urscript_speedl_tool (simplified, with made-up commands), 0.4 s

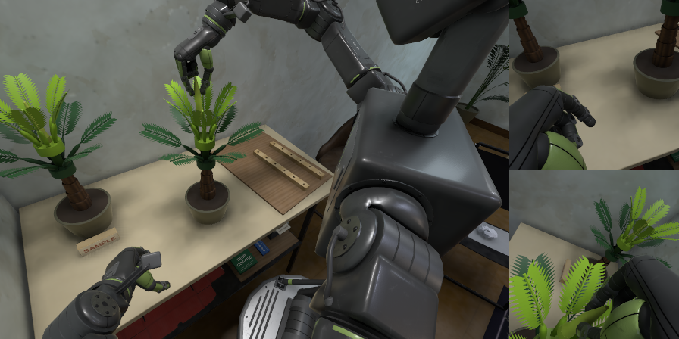R -121 263 583, 4 100 -8, -91 1 -41, 4, tips 17 32 124, 16 58 126, 7 45 63, -10 43 56, -22 42 51. L -166 537 255, 38 87 32, 63 1 -78, 40, tips 15 -9 124, 15 -85 125, 7 -43 74, -10 -40 66, -21 -39 59. Base. Camera 745, 6 66 75, 100 -9 0

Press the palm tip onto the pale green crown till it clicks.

right: speedl(in_tool([-0.001, 0.001, 0.019, 0.00, 0.00, 0.00]), a=5)
right: rq_move(255)
right: set_thumb([0.000, 0.000, 0.000])
right: set_index([0.000, 0.000, 0.000])
right: set_middle([0.000, 0.000, 0.000])
right: set_ring([0.000, 0.000, 0.000])
right: set_little([0.000, 0.000, 0.000])
left: speedl(in_tool([-0.001, 0.000, 0.000, 0.00, 0.00, 0.00]), a=5)
left: rq_move(148)
left: set_thumb([0.000, 0.000, 0.000])
left: set_index([0.000, 0.000, 0.000])
left: set_middle([0.000, 0.000, 0.000])
left: set_ring([0.000, 0.000, 0.000])
left: set_little([0.000, 0.000, 0.000])
set_base([0.000, 0.000, 0.000])
